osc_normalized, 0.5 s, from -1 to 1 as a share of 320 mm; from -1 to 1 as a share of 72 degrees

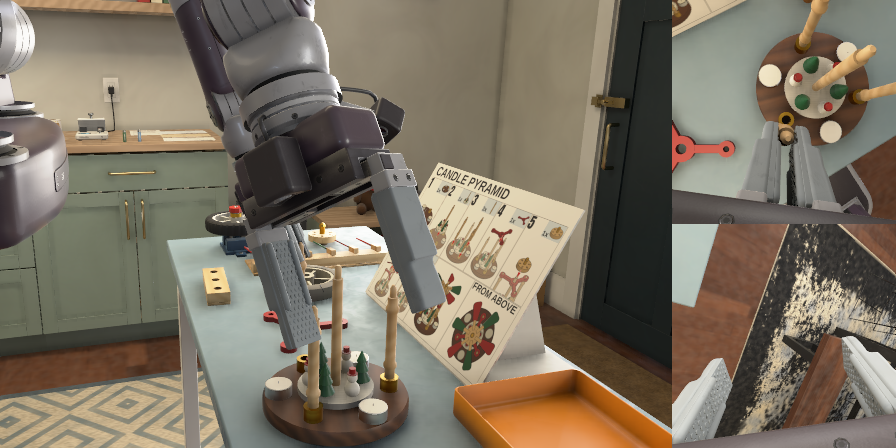R 323 -439 304, 15 -47 -87, 49 -73 48, 94. L 440 18 193, 30 -28 -91, -68 -74 0, 12. Base. Camera 163 -777 459, 38 89 -26, 92 -39 2

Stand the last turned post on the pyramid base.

[-0.001, 0.001, 0.001, 0.000, 0.000, 0.000, -1.00, 0.003, -0.044, -0.027, 0.001, -0.008, -0.022, 1.00, 0.000, 0.000, 0.000]
